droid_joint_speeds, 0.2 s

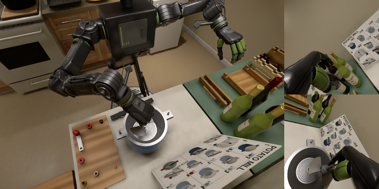R joints 76 37 -52 89 78 -83 -3, 555 -145 251, 0 -3 -100, 67 74 -2, 0, tips 15 36 124, 16 55 125, 6 46 63, -10 42 56, -22 41 51. L joints 141 80 -120 132 55 -64 58, 472 317 339, 45 10 -89, -89 3 -45, 51, tips 15 -14 124, 21 -80 125, 4 -80 126, -13 -80 122, -28 -82 109. Torso joints 406. Base. Camera 775 -247 759, -53 24 -81, 40 91 0

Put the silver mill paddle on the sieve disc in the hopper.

[-0.14, 0.00, -0.07, 0.08, 0.27, 0.14, -0.37, 1.00, 0.000, 0.000, 0.000, 0.000, 0.000, 0.000, 0.000, 0.000, 0.000, 0.000, 0.000, 0.000, 0.000, 0.000, 0.000, 0.00, -0.01, 0.00, 0.00, 0.00, 0.00, 0.00, 0.47, 0.000, 0.000, 0.000, 0.000, 0.000, 0.000, 0.000, 0.000, 0.000, 0.000, 0.000, 0.000, 0.000, 0.000, 0.000, -0.001, 0.000, 0.000, 0.00]
